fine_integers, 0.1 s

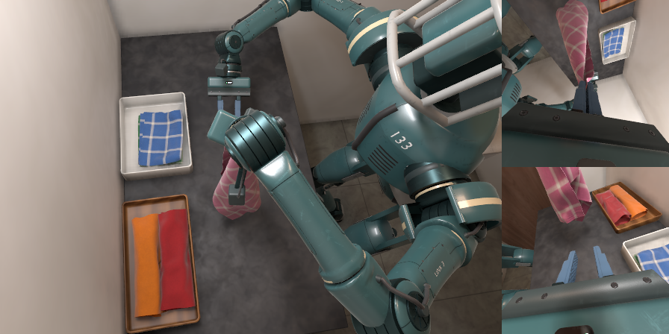R 432 -163 160, 11 85 -52, 99 -13 -1, 31. L 443 42 455, -1 -51 -86, 86 -44 25, 2. Camera 511 372 1063, -12 -40 -91, -99 15 6
43248,-16291,15988,-17236,-15066,-9544,3095,44273,4184,45535,23125,13142,-3691,193

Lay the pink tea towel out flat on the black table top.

43213,-16312,16013,-17235,-15067,-9545,3095,44114,4205,45438,24120,11519,-3492,0
